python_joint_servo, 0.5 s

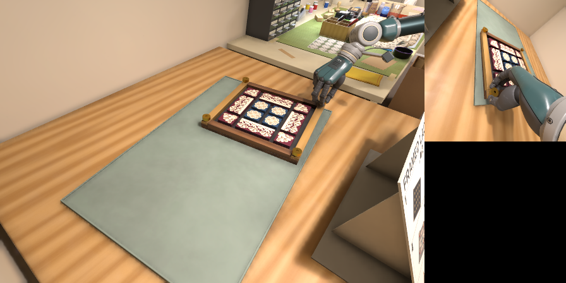R joints 70 75 -87 108 107 -45 -44, 464 -227 52, 1 4 -100, 44 90 4, 16, tips 16 32 124, 25 62 125, 6 65 125, -10 41 58, -21 40 52. Torso joints 606. Base. Camera 365 607 522, 40 -63 -66, -83 -56 3
arm.servo_j([1.224, 1.311, -1.512, 1.883, 1.871, -0.786, -0.771])
arm.gripper.move(0.016)
arm.move_thumb(0.016, 0.032, 0.124)
arm.move_index(0.025, 0.062, 0.125)
arm.move_middle(0.006, 0.065, 0.125)
arm.move_ring(-0.010, 0.041, 0.058)
arm.move_little(-0.021, 0.040, 0.052)
torso.move(0.606)
base.move(0.000, 0.000, 0.000)

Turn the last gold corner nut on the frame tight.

arm.servo_j([1.184, 1.376, -1.533, 2.140, 0.992, -0.702, 0.514])
arm.gripper.move(0.002)
arm.move_thumb(0.015, 0.044, 0.120)
arm.move_index(0.022, 0.054, 0.123)
arm.move_middle(0.006, 0.057, 0.122)
arm.move_ring(-0.011, 0.042, 0.057)
arm.move_little(-0.021, 0.041, 0.052)
base.move(0.000, 0.000, -0.001)
